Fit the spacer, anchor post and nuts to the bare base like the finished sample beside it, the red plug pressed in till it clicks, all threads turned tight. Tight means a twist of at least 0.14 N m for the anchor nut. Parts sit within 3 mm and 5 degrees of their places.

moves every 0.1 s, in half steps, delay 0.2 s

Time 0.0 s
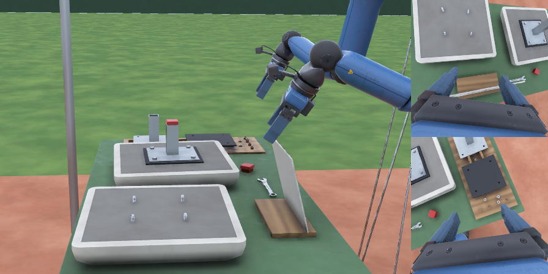C515 R550596773452587504507499600094e612562700 L540588590450584521520488597094e646562580

hold
B500499500
B500495498
B500490496
B499484495
B499480493
B499475491
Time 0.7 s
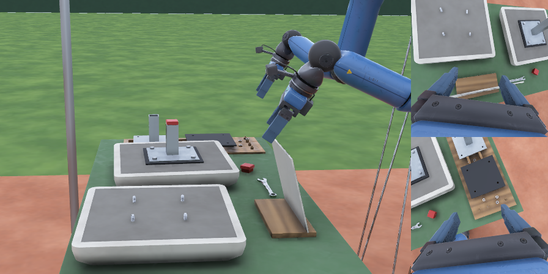C515 R550596776452587505508499600094e611562705 L539588593450584521520487597094e644562584

B499471490
B499467489
B499463487
B499460486
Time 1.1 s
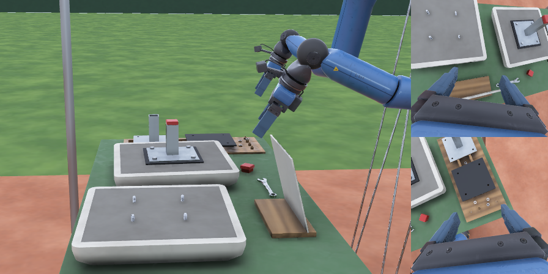C515 R549596791452587506511499599094e609562718 L534588608451584522523488597094e638562596

B498457485
B498454484
B498451483
B498450482
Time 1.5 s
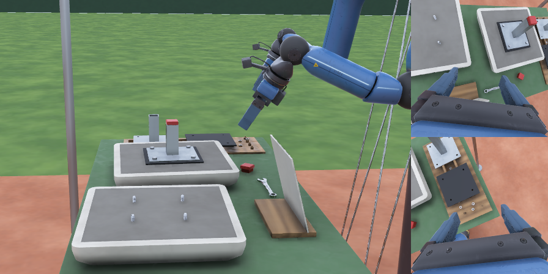C515 R550596812452587508515499599094e606562738 L526588631452584525527488595094e629562615

B498449482
B498448482
B498448482
B498448482
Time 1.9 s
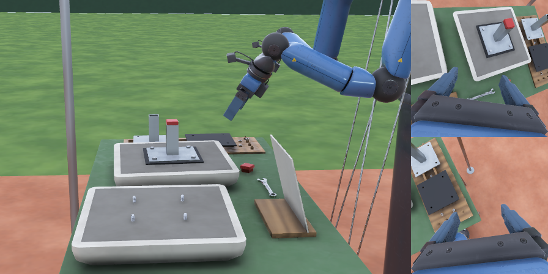C515 R551596840453587511521499598094e603562762 L518588660454584527533488594094e619562638

B498448482
B498449482
B498451482
B498453483
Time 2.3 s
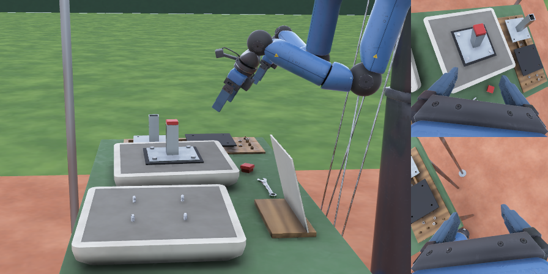C515 R555596867453588513526499597094e602562787 L511588689455584530538488592094e611562662

B498456485
B499459486
B499462487
B499465487
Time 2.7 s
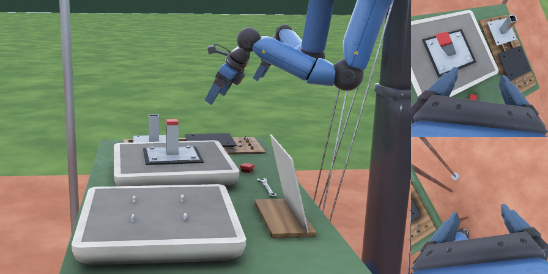C515 R559596892454588516531499595094e602562808 L506588716457584532542488590094e605562683

B499469489
B499474491
B499478492
B500483494
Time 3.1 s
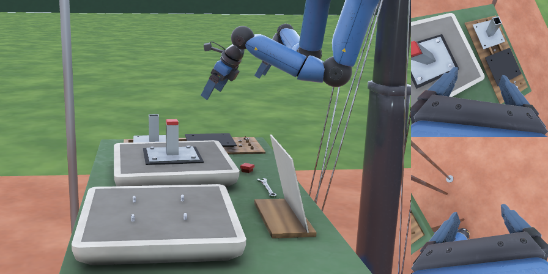C515 R563596909455588517534499594094e603562823 L504588736458584533546488588094e602562698

R501496496 B500488496
B500493497
hold
hold
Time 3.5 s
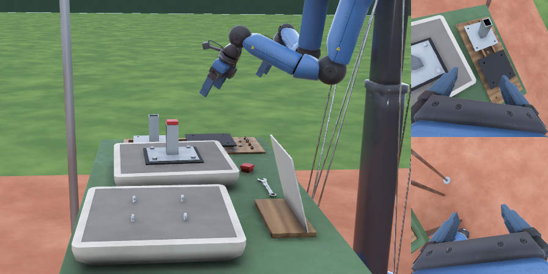C515 R565596917455588518536499593094e604562829 L503588745458584534547488587094e601562704

hold
hold
hold
hold
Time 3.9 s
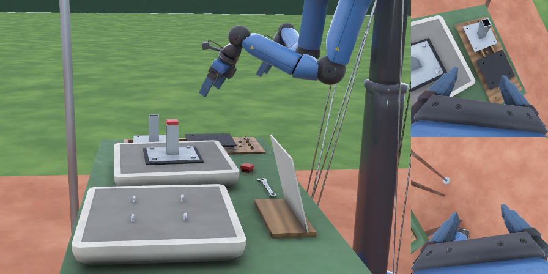C515 R565596917455587518536499593094e604562829 L503588745459584534547488587094e600562704

R491502487495496497460 L501510504493512507460
R482504471491490494460 L503522507483528516460
R465506448486480491460 L504532509471548528460
R447510429482468489500 L504536511462564536500
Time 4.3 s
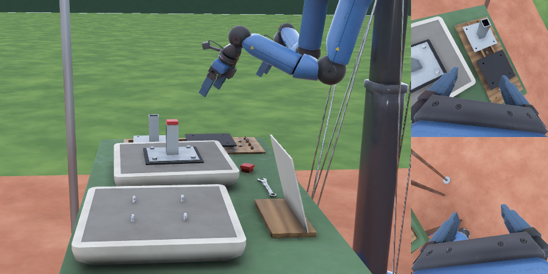C515 R564597915456589515534501594094e603562829 L503590746458584534553493584094e602563704

R437514419480460490460 L504538511455570539460
R433514417478456492460 L504534511451572540460
R431516420481452498460 L504532511446572539460
R430516422485448505461 L504530511444572537460
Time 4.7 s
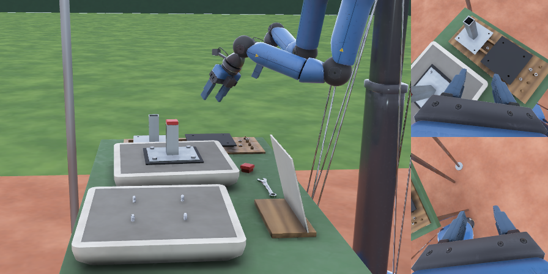C515 R552599899463592493510512599047e599561830 L504597748451582530582533546054e607564703

R430516422488448513500 L504528509444572535460
R429516420491448518500 L504528509441570534460
R429516420496448521500 L504526509439568534470
R430516422501450526500 L503526507437568533500
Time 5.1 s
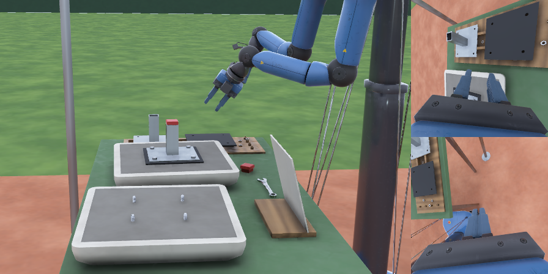C515 R537603882466589469471521593000e594560830 L504604750443579525576561479022e611564703

R432518424506452531500 L503526507434566529500
R434520421511452537500 L503526507434564527500
R436522421517456537500 L503526507431564524500
R438524420522460540500 L503526507429564522500
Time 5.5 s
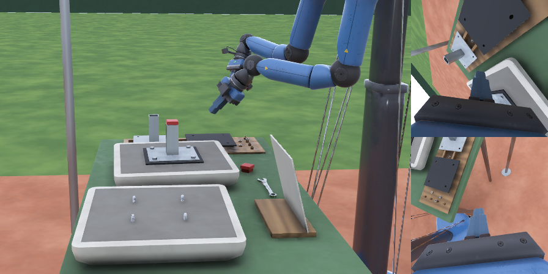C515 R522607865463583458435509575000e592561825 L505610752436575518536549421000e613564703

R440524420526462542500 L503524507429562520500
R443524419532466541500 L505526505428560518500
R449526418537470542500 L505528505426560517500
R457530415541474541500 L503530507423558515500
